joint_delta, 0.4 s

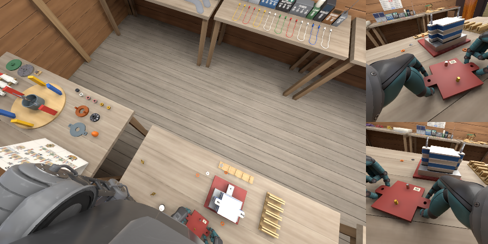R joints -6 42 -119 66 104 72 8, -62 -275 16, 8 43 -90, 98 -18 0, 20, tips 15 22 124, 15 71 125, 6 43 74, -10 40 66. L joints -8 3 -107 56 -64 -55 143, -35 -123 15, -7 -41 -91, -98 18 0, 22, tips 15 -20 125, 15 -72 125, 7 -44 74, -10 -40 66. Torso joints 739. Base. Camera 208 24 996, 30 15 -94, 44 -90 0

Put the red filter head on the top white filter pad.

R500500500500500500500481t500507500i499496500m500500500r500500500 L500498499495498500504492t499493500i500501500m500500500r500500499 B500500500
